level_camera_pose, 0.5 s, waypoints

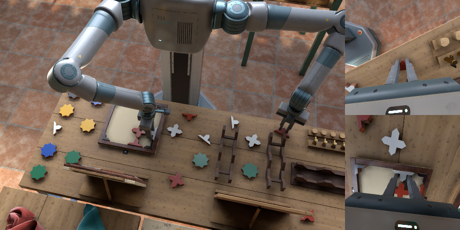R -116 1400 775, 0 100 0, -21 0 -98, 34. L 521 1410 797, 0 100 0, 87 0 -50, 21. Base. Camera 1429, -1 85 53, 100 1 0
R471850444500600500479500402034 L630853449500600500587500450021 B500500500

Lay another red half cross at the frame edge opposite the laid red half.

R470843444500600501474501403034 L630843449500600500586500450010
